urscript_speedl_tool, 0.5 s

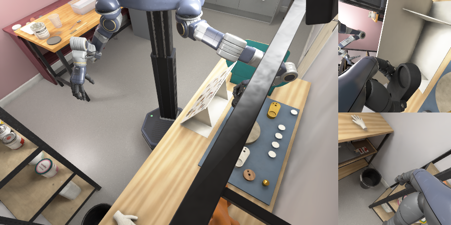R -484 732 709, 0 100 0, -23 0 -97, 96, tips 15 -12 123, 21 106 124, 4 106 125, -13 107 122, -28 104 102. L 335 778 648, -41 83 -39, 71 1 -71, 49, tips 15 -14 124, 24 -78 125, 7 -79 126, -10 -43 56, -22 -42 51. Base. Camera 1021, -5 80 59, 100 6 0

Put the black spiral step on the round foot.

speedl(in_tool([0.001, 0.000, 0.000, 0.00, 0.00, 0.00]), a=5) # right
rq_move(0) # right
set_thumb([0.000, 0.000, 0.000]) # right
set_index([0.000, 0.000, 0.000]) # right
set_middle([0.000, 0.000, 0.000]) # right
set_ring([0.000, 0.000, 0.000]) # right
set_little([0.000, 0.000, 0.000]) # right
speedl(in_tool([0.036, 0.100, 0.008, -0.51, -0.01, -0.77]), a=5) # left
rq_move(164) # left
set_thumb([0.000, 0.000, 0.000]) # left
set_index([0.000, 0.000, 0.000]) # left
set_middle([0.000, 0.000, 0.000]) # left
set_ring([0.000, 0.000, 0.000]) # left
set_little([0.000, 0.000, 0.000]) # left
set_base([0.000, 0.000, 0.000])
